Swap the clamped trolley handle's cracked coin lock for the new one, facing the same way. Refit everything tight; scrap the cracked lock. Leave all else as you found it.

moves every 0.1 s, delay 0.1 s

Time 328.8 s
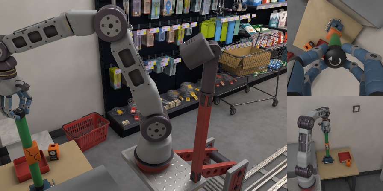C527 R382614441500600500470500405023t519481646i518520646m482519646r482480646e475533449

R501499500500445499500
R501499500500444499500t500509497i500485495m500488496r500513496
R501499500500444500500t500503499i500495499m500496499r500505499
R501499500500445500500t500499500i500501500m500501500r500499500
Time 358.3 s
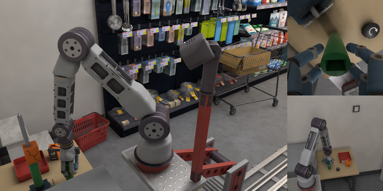C527 R415706460500600501498499600047t518469646i518531647m482516643r482484643e442553458

R501472500t500494500i500507500m500517502r500483502
R501465500t500501500i500499500m500507501r500493501
R500464504500502499500t500500501i500501500m500505501r500495501
R498467509500505497500t500496500i500504500m500507500r500493500
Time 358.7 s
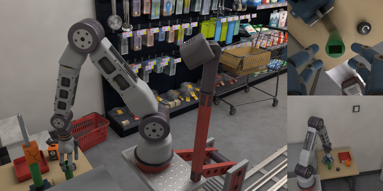C527 R415693460500600501499499600060t518462646i518538647m482535646r482465646e452545457

R493467519499510494500t500493500i500507500m500508500r500492500
R487465529499515490500t500496500i500504500
R478467532498518488500i500502500m500504500
R470471529497520487500
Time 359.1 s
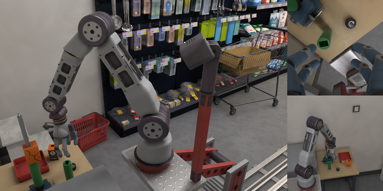C527 R411678470510599498516500599071t518456647i518543647m482542647r482458647e461540461

R463476522496521487500r500499500
R459479513496521488500
R455482501495521488500
R453484491493521489500
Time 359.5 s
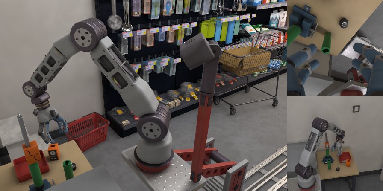C527 R395667477526596486546500589071t518456647i518543647m482544647r482457646e452546468

R456488481492520489500
R462491473491520490500
R473494467491520491500
R484496465491519493500
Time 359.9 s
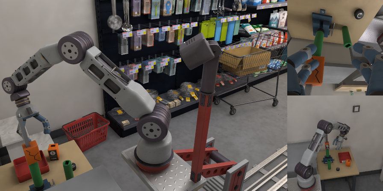C527 R377662468534588466571500570071t518456647i518543647m482544647r482457646e438559470

R497498463493514495500
R507499464495509497500
R514499467
R517500471t500502500i500498500m500498500r500502500
